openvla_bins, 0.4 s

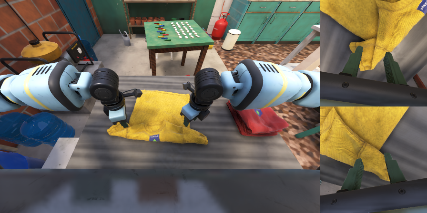R 132 62 467, 0 59 81, 81 -47 34, 41. L -154 61 470, 0 59 81, 26 78 -56, 41. Base. Head 0 54. Camera 505, 0 -59 -81

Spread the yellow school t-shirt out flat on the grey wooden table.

113 133 138 128 95 82 94 137 131 137 128 122 121 95 128 128 128 128 128
